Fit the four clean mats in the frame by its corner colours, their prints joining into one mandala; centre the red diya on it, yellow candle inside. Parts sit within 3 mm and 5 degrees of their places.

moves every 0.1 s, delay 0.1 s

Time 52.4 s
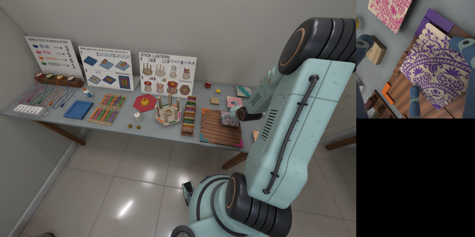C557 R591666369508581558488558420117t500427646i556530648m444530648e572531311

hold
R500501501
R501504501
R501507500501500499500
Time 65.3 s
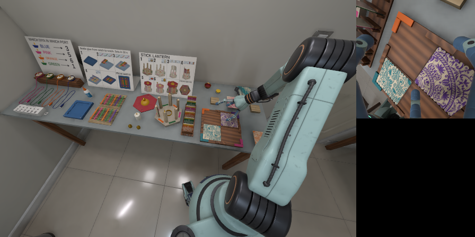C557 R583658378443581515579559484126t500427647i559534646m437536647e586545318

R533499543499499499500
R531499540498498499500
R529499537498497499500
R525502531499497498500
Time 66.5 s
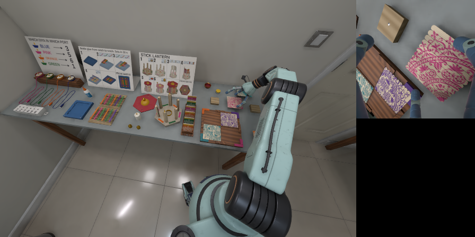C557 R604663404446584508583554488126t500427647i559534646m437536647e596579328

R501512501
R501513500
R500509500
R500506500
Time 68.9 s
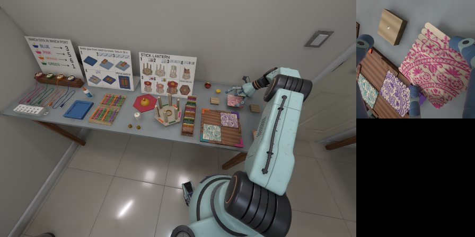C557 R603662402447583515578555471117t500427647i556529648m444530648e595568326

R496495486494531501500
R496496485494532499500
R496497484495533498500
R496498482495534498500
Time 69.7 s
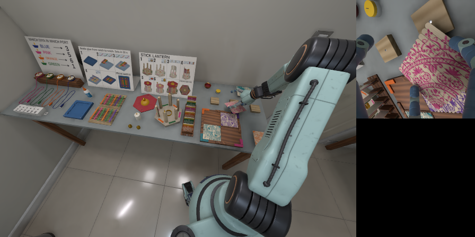C557 R601659387483589543508545411117t500427647i556529648m444530648e581537313

R496499476496534496500
R495500474496534496500
R495501473497534496500
R494501471498534495500
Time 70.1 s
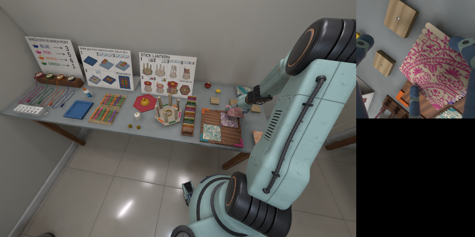C557 R601659377506591541469541414117t500427647i556529648m444529648e572529308

R493501467498535494500
R492502465499536493500
R490503463500538493500
R489503462501538493500
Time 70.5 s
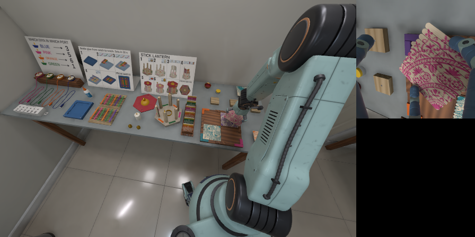C557 R598659360537589526429545446117t500427646i556529648m444529648e562525306

R488503460501538493500
R488505461501537494500
R487508464502535494500
R488512468502531494500
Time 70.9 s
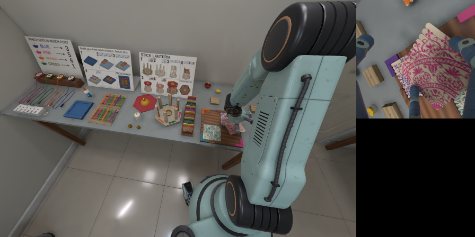C557 R594660343553585506416553487117t500427646i556529648m444529648e554526309

R491515478501521495500
R494516488500512497500
R498511495500506499500
hold
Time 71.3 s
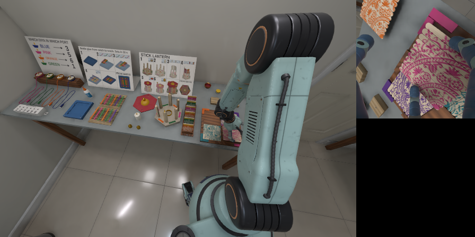C557 R591666334558581492420559512117t500427646i556529648m444529648e552532314

hold
hold
R499503500499500500500
R499506500
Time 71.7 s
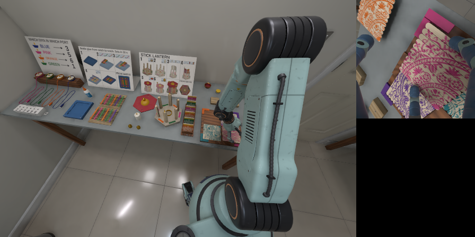C557 R591667334558581491420559512117t500427646i556529648m444529648e552532315

R500507500500500499500
R500506500
R500504500
R500503500
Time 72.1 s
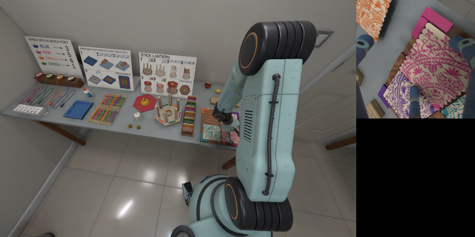C557 R591669334559581491420559512117t500427646i556529648m444529648e551534317

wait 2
Rm510498501
hold
Ri505503500m496503500
Ri506503500m495503500
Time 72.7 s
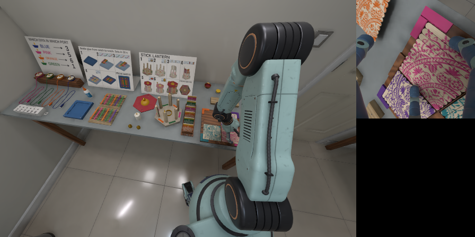C557 R591670334559581491420559512117t500427646i556530649m445529649e551535317

Ri508504499m493504499
Ri509504498m491505498
Ri505503499m489506497
Ri501501500m489506497
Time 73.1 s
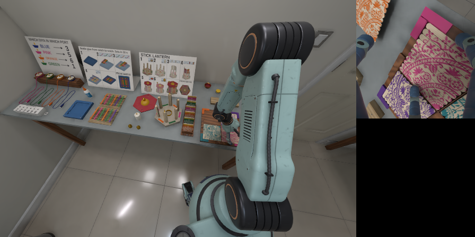C557 R591669334559581491420559512125t500427646i566534647m444530649e551535317

Rm489506497
Rm489506497
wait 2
R500490501m489507497
R503480500
R520478495501501501500i499500500m499501499
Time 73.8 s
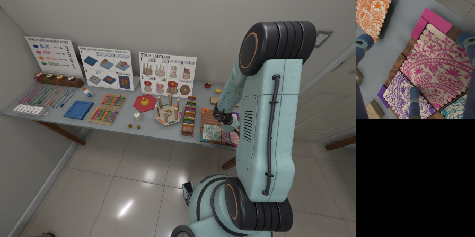C557 R591666334558581491420559512131t500427646i565535648m435535647e552531314

R539481491502501501500i498501499m505498500
R553486490502501500500m506498501
R559491489500501499500m506498500
R561495490498500499500m504499500
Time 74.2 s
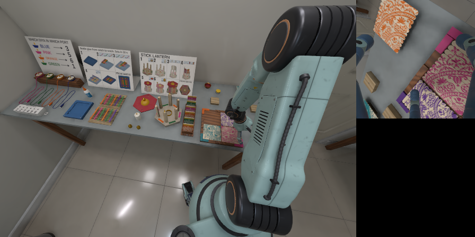C557 R609659330557582492420558515128t500426646i563535647m438534647e564526307

R562498490497499500500i500501500
R558500490499499502500
R551502491501499503500
R535508494501500503500
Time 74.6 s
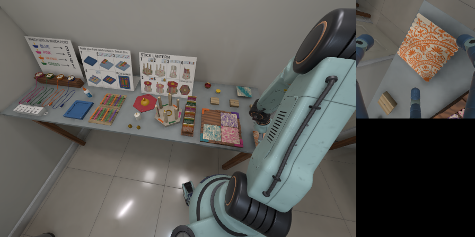C557 R635659325555583490418556513126t500427647i563536647m442533646e579528304

R517513497
R505510499
R501504500
hold
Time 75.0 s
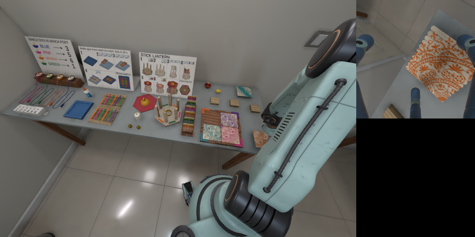C557 R642663324553584491417554513126t500427646i563536647m442533646e583530305

hold
R499506500500499500500m495503500
R499512500
R499513500
